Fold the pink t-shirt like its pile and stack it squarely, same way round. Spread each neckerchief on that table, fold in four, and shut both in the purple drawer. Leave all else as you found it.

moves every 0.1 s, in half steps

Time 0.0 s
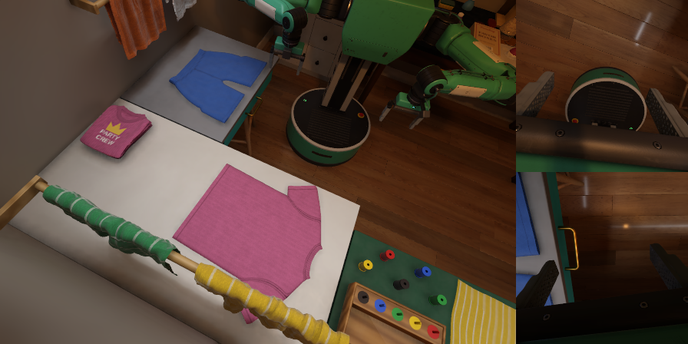C560 R546696484500600501596500472110e499653563 L656697420500600500404500526110e747657435

R502498501 L502498501
R496486498499502502500 L502490501
R489470494497504501500 L500478500497502501500
R484454492496508503500 L497466501495502502500
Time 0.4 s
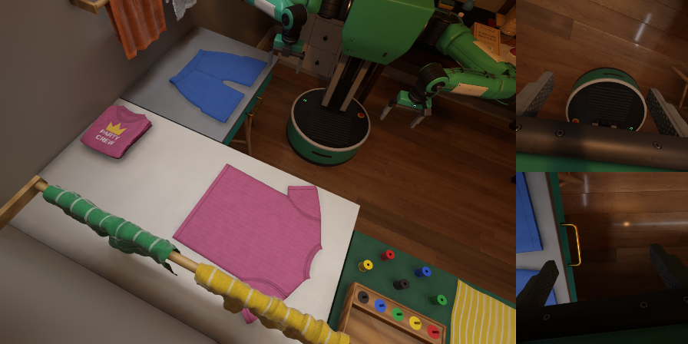C560 R544692483500600500595500470110e499653563 L656695420500600498404500527110e747656435

R479446489496510503500 L496458500494502503500
R476440485496510503500 L496452500494504503500
R474436484495510504500 L496450500495504502500
R473430483493512505500 L496448500495504502500
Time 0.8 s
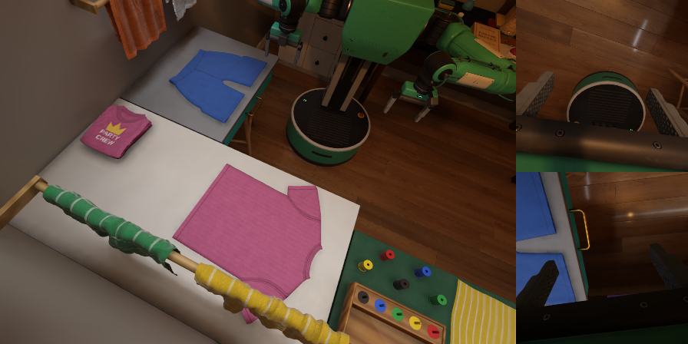C560 R538679479497600496593501463110e499650561 L655684420498600494404500530110e745651435

R470424484494512503500 L495444497494504503500
R468422483495512504500e506468485 L495440497492504502500
R467418480494514506500e507466479 L495436497492504502500e490456506
R467416480493514505500e508470477 L494436499492504502500e498440512
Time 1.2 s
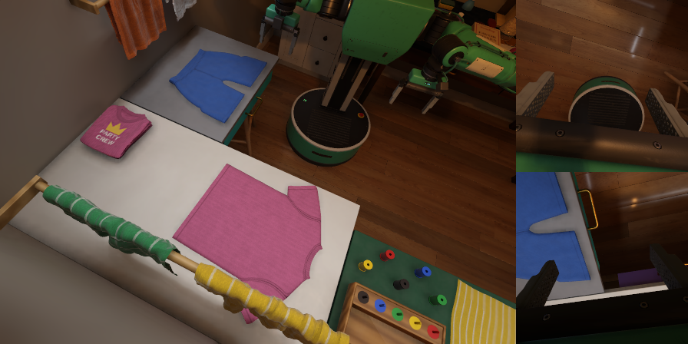C560 R531662475494600492588502453110e500644558 L653671419496599489405500533110e744644436

R466414479493514505500e509470475 L494436499491504504500e496444512
R463414480493516505500e512458477 L494434499491504504500e493460510
R464412478493516505500e518440487 L495434497494504503500e487468507
R466412479493514505500e523428492 L495432497494504503500e487468507
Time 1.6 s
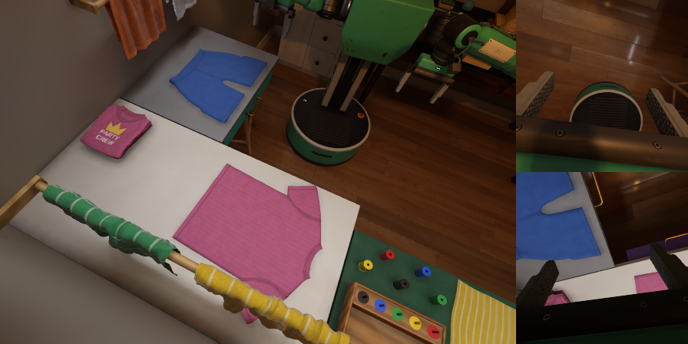C560 R522643470490599488582502443110e503635555 L651657418493598483407499536110e743634439

R467412480493514505500e528424494 L494434499491504504500e492452514
R465414481493514505500e531422496 L494436499491504504500e494446520
R465416481493514505500e534426491 L494436499492504502500
R467418480493514505500e536432488 L495438497492504502500
